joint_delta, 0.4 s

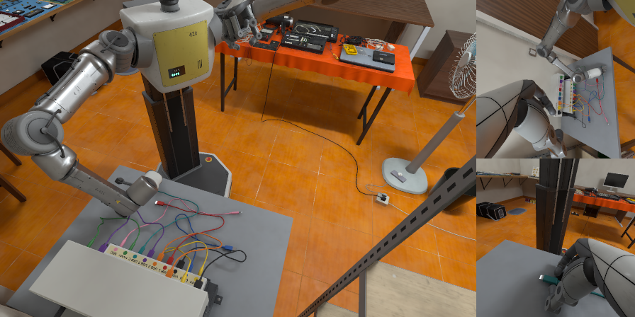R joints 69 68 -124 100 -52 54 78, 300 -337 5, -34 -27 -90, -56 83 -4, 9, tips 17 32 122, 18 69 124, 7 47 80, -11 43 71. L joints 102 63 -43 134 106 -71 -3, 445 29 567, 51 1 -86, 13 99 8, 16, tips 16 -28 122, 17 -74 123, 6 -47 80, -11 -43 71. Torso joints 770. Base. Camera 998 -435 923, -50 42 -76, 60 80 4

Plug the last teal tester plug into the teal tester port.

R496497501496501499498497t500502500i499498500m500500500r500499500 L500499500499500500500498t500498500i499501500m500500500r500500500 B500500500
